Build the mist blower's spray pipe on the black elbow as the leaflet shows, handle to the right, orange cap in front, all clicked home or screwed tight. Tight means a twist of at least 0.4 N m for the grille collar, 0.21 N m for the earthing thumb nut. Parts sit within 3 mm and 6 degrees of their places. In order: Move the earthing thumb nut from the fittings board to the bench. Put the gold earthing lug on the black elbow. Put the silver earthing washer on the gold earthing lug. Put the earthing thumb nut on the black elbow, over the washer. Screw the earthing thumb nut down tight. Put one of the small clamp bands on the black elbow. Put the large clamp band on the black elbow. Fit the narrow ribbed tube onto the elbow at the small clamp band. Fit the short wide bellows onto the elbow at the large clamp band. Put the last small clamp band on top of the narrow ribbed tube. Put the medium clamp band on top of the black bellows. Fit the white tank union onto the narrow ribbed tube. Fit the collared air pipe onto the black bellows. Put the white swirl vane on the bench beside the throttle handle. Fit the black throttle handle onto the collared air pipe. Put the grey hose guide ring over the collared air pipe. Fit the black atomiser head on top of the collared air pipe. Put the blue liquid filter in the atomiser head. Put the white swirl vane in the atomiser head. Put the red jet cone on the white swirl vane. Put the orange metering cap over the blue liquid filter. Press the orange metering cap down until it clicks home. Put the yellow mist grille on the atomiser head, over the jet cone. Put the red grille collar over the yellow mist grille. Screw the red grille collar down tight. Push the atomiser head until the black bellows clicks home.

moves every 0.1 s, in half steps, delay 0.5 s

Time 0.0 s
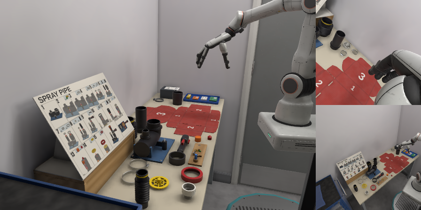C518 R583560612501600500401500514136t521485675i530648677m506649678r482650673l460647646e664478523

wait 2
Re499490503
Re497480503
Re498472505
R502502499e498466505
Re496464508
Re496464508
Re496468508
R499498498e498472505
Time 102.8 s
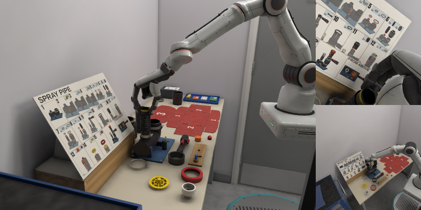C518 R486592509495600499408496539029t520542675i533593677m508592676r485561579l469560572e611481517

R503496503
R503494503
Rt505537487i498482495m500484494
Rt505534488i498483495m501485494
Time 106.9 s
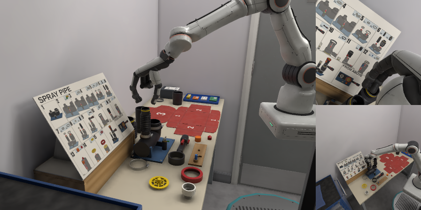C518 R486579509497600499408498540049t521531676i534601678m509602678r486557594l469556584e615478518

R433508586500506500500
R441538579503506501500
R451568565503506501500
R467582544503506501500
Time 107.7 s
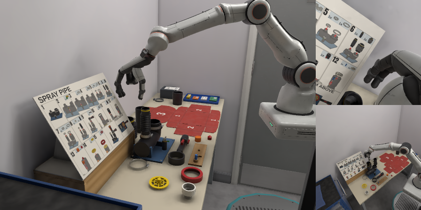C518 R467583533500600499411501545079t521516676i534617678m509617678r486557594l469556584e600489525

hold
hold
hold
R503516501500512500500
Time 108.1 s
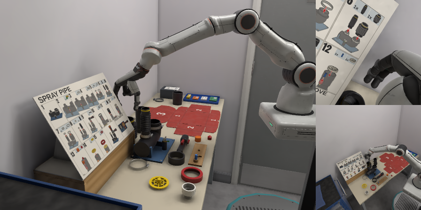C518 R462598539501600499412501548079t521516676i534617678m509617678r486557594l469556584e591499527

R503536503500522500500
R503550501502524499500
R503552503502520499500
R503548501
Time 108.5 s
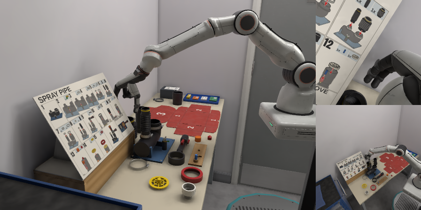C518 R462600540500600500412500548079t521516676i534617678m509617678r486557594l469556584e591499527

R503538501
R504520499
hold
R503498501
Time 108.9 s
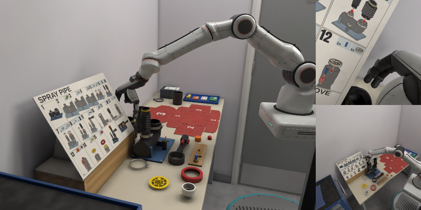C518 R462610540500600500421500561079t521516676i534617678m509617678r486557594l469556584e587505525

hold
Rt500504500i500497500m500497500
Rt500507500i500495500m500495500
Ri500495500m500495500
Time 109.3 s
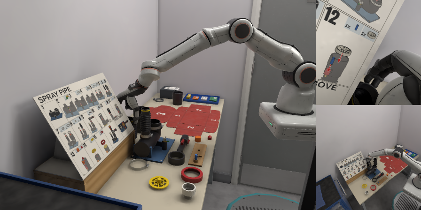C518 R462615540500600500421500562079t521516676i534617678m509617678r486557594l469556584e585507525

Rt500504500i500495500m500495500
Rt500503500i500495500m500495500
Rt500503500i500495500m500495500
Rt500498500i500501500m500495500
Rt501508500i500497500m500497499r500500499
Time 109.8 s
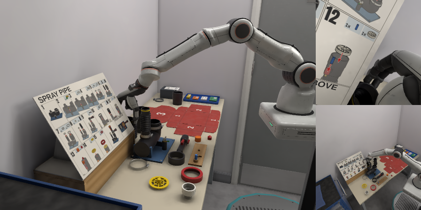C518 R462615540500600500421500562071t521521676i534613678m509613678r486557594l469556584e585507525

Rt502526496i499489498m500490497r500500496l501500497
Rt503542490i498480496m500483494l501501496
Rt503544488i498478496m500480494r500500496
Rt503545487i498476495m499477493r500500496l501501496
R503494501r500500496
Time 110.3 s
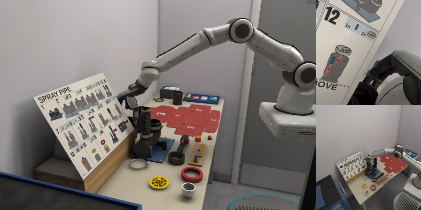C518 R462615540500600500421500562065t521522676i534609678m509608678r486557594l469556584e585507525

R503482501r500501496l501501497
R500468500r500501496l500501497
R500460500
R503462501r500501496l500501497
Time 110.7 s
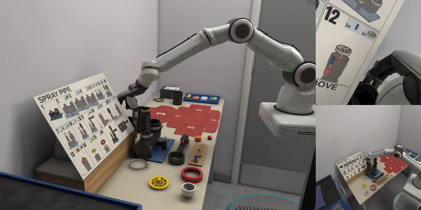C518 R462615540500600500421500562060t521526676i534608678m509607678r486557590l470557581e585507525

R503476501
R503490501r499501497l500501497
hold
Rr499502499
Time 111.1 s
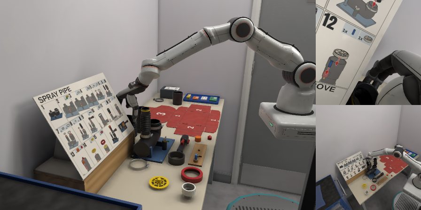C518 R462612540500600500421500562060t521526676i534608678m508607678r486558585l470558577e586506525

R503494501500502500500
R503474501
R503450501500504500500r500502499
R503420501500510500500
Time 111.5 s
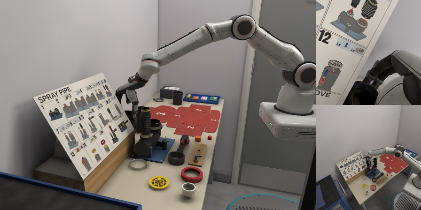C518 R462607540500600500421500562060t521526676i534608678m508607678r486558580l469559573e587504525

R506402500498516501500
R523390498498520501500
R551398499500524500500
R583430495499524498500
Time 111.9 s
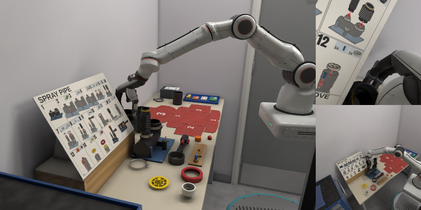C518 R462604540500600500422500563060t521526676i534608678m508607678r486560580l469560572e588504525

R610464492499522498500
R612488493501520497500
R602496493501516497500
R574500494501512496500
